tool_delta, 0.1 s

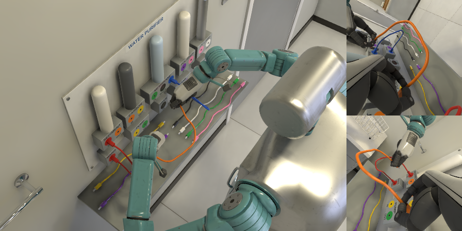R 17 1095 828, -30 95 7, -77 -20 -61, 0, tips 18 36 106, 19 51 108, 7 45 63. L -81 1143 671, -34 93 11, -48 -7 -87, 0, tips 19 -36 106, 19 -51 108, 6 -45 62. Base. Camera 2273, 0 81 58, 100 0 0

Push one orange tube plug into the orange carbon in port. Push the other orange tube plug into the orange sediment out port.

R472508509496501489500t501514492i503487491m500500501 L455491517511498510500t501486492i503513490m500500500 B500500500
